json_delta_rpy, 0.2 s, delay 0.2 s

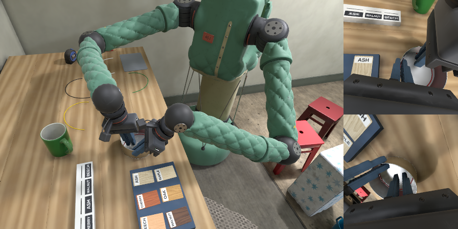R 839 1 834, -15 19 -97, 48 -85 -24, 10. L 865 49 843, 39 -52 -76, -80 -60 0, 5. Camera 1189 359 1445, -63 -36 -69, -54 84 6

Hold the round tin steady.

{"right": {"position": {"x": 1.7, "y": -0.5, "z": 12.3}, "rotation": {"roll": 0.2, "pitch": -0.3, "yaw": 0.0}, "grip": 0.11}}
